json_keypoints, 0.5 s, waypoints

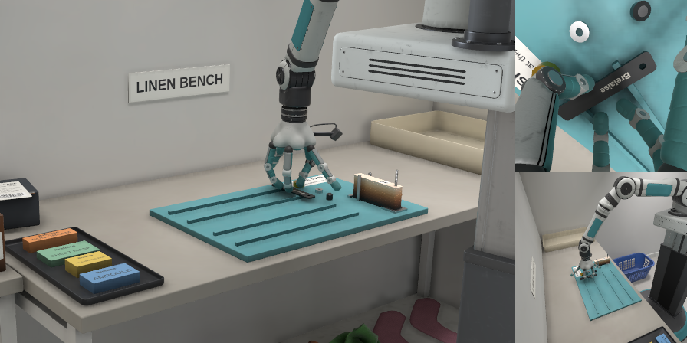R 580 -294 42, 0 0 -100, 21 98 0, 35, tips 0 -25 147, 111 -36 131, 15 21 147, -15 21 146, -113 -37 129. Camera -512 1264 596, 59 -77 -27, -79 -61 3
{"arm": {"points": [580.8, -294.1, 162.1, 574.5, -321.1, 42.1, 586.3, -267.1, 42.1], "thumb": [0.0, -25.4, 146.5], "index": [111.2, -35.9, 130.8], "middle": [15.2, 20.5, 147.0], "ring": [-15.4, 21.0, 146.3], "little": [-112.7, -36.8, 129.3]}}

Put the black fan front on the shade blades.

{"arm": {"points": [580.4, -295.0, 149.1, 574.8, -319.4, 29.1, 585.6, -270.7, 29.1], "thumb": [0.0, -21.9, 145.2], "index": [113.2, -36.9, 128.8], "middle": [12.6, 17.6, 146.6], "ring": [-14.3, 19.1, 146.8], "little": [-112.4, -35.7, 129.6]}}
